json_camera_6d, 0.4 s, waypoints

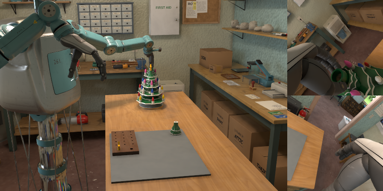R -185 -66 991, 2 96 27, 96 6 -27, 96, tips 15 -12 123, 21 106 124, 4 106 125. L 52 -197 2161, 2 96 28, -9 28 -96, 28, tips 15 -25 124, 24 -67 125, 7 -69 125. Base. Camera 619, -2 -96 -28
{"right": {"position": [-0.185, -0.066, 0.991], "rotation": [0.278, -0.268, 0.923, 0.961, 0.061, -0.271], "gripper": 0.096, "thumb": [0.015, -0.012, 0.123], "index": [0.021, 0.106, 0.124], "middle": [0.004, 0.106, 0.125]}, "left": {"position": [0.052, -0.197, 2.161], "rotation": [0.996, 0.007, -0.087, -0.085, 0.280, -0.956], "gripper": 0.028, "thumb": [0.015, -0.025, 0.124], "index": [0.024, -0.067, 0.125], "middle": [0.007, -0.069, 0.125]}, "base": [0.000, 0.000, 0.000]}

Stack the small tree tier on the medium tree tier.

{"right": {"position": [-0.185, -0.065, 0.990], "rotation": [0.278, -0.268, 0.922, 0.960, 0.062, -0.272], "gripper": 0.096, "thumb": [0.015, -0.012, 0.123], "index": [0.021, 0.106, 0.124], "middle": [0.004, 0.106, 0.125]}, "left": {"position": [0.053, -0.187, 2.164], "rotation": [0.995, 0.006, -0.100, -0.098, 0.296, -0.950], "gripper": 0.013, "thumb": [0.019, -0.048, 0.117], "index": [0.022, -0.056, 0.121], "middle": [0.006, -0.059, 0.122]}, "base": [0.000, 0.000, 0.000]}
